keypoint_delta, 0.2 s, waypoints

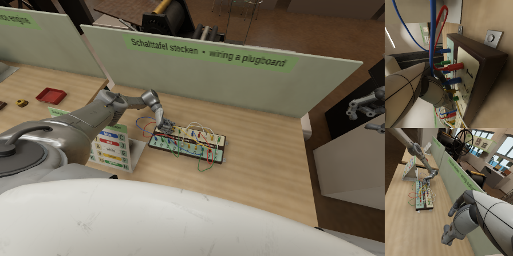R 476 346 223, -15 98 -12, -62 0 79, 12, tips 16 30 122, 18 71 124, 7 47 80, -11 44 71. L -112 746 434, 81 55 -20, 24 0 97, 0, tips 18 -40 121, 20 -62 124, 7 -48 68, -11 -46 60. Base. Head 13 59. Camera 1609, 0 86 51, 100 0 0

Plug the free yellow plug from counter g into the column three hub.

R500500500497500504503500497t500500500i500500499m500500500r500500500 L499503501500501501500501501t502480491i503521488m500500500r500501501 B500500500
